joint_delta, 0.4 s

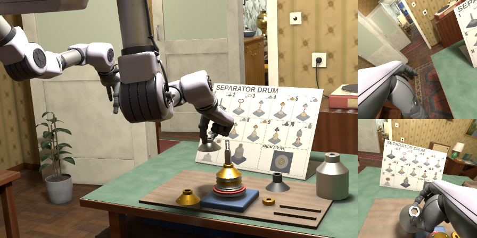R joints -18 7 105 -8 -48 58, 403 -321 172, 24 29 -93, 74 -67 -2, 9, tips 13 28 124, 22 61 126, 5 44 64, -12 41 57, -27 39 52. L joints 29 -14 63 164 56 -172, 635 25 224, 0 0 -100, -100 0 0, 96, tips 15 12 123, 26 -105 124, 5 -106 125, -16 -106 122, -40 -102 103. Torso joints 672. Base. Camera -1055 -567 575, 95 22 -22, 21 -98 -6

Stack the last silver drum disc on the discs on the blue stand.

R370609665479418684491t505516496i499482493m500501499r500501499l500501499 L499500501499500500500 B500500500
